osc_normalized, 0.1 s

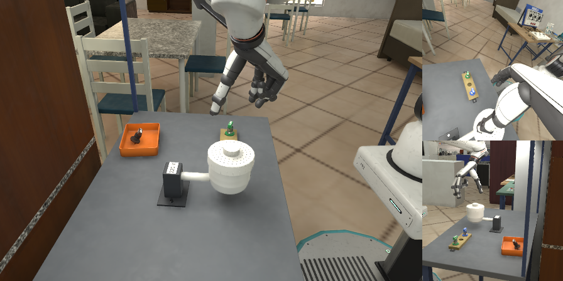R 574 -60 249, 24 -12 -96, -80 -58 -12, 124, tips 21 -6 177, 34 139 178, 9 139 178, -14 57 93, -30 56 84. Base. Camera 700 584 563, -8 -83 -55, -100 8 3

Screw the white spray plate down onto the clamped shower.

[-0.021, -0.083, 0.021, -0.046, -0.079, 0.060, -0.81, 0.000, 0.000, 0.000, 0.000, 0.000, 0.000, 0.000, 0.000, 0.000, 0.000, 0.000, 0.000, 0.000, 0.000, 0.000, 0.000, 0.000, 0.000]
